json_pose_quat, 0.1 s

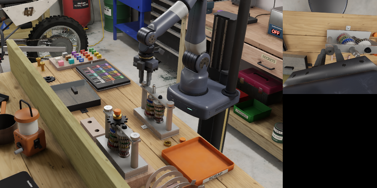R 389 -22 175, 0 0 -100, -16 99 0, 31. Base. Camera 1420 1095 959, -59 -65 -49, -75 66 3
{"arm": {"position": [0.389, -0.022, 0.175], "rotation": [0.002, -0.081, 0.997, -0.001], "gripper": 0.031}, "base": [0.000, 0.000, 0.000]}

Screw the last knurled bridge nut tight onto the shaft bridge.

{"arm": {"position": [0.387, -0.022, 0.172], "rotation": [-0.002, -0.080, 0.997, 0.001], "gripper": 0.046}}
